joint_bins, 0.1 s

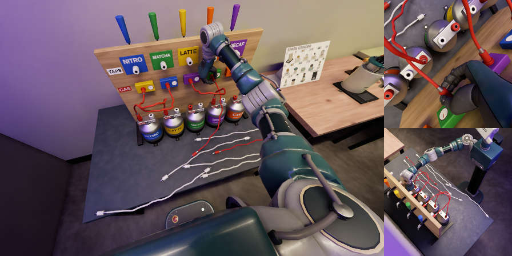R joints 71 30 -47 58 52 -101 -83, 669 -303 292, 18 -63 -75, -4 76 -65, 11, tips 16 35 124, 24 62 125, 6 61 125, -11 43 56, -22 42 50. Torso joints 730. Base. Head -16 56. Camera 122 -24 719, 53 -15 -83, -28 -96 0

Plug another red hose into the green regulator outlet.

129 127 128 124 127 129 126 0 128 130 126 128 127 127 128 127 127 128 128 128 128 128 128 128 128 128 128 128 128
